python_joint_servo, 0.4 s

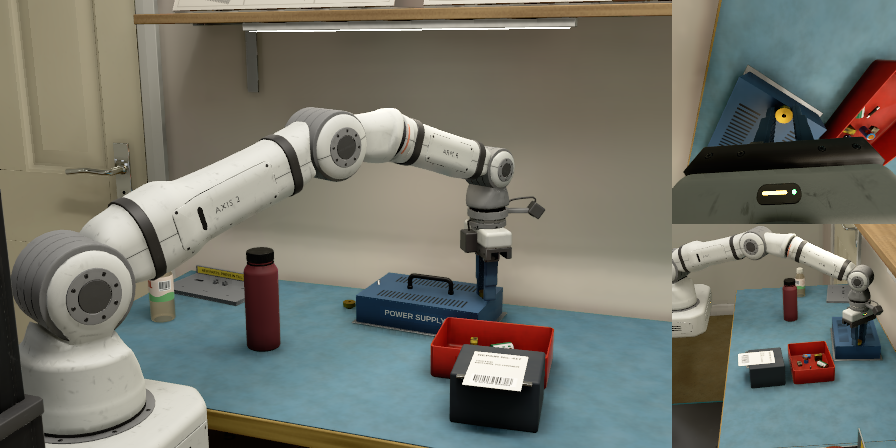R joints 28 67 42 0 71 -151, 717 -356 71, 0 -1 -100, -84 -54 0, 24. Torso joints 479. Base. Camera -681 -627 546, 90 36 -24, 37 -93 -2
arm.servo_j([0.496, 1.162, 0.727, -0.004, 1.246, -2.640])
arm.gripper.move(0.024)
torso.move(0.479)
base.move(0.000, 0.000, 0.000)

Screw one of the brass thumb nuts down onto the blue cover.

arm.servo_j([0.497, 1.160, 0.731, -0.001, 1.241, -1.758])
arm.gripper.move(0.000)
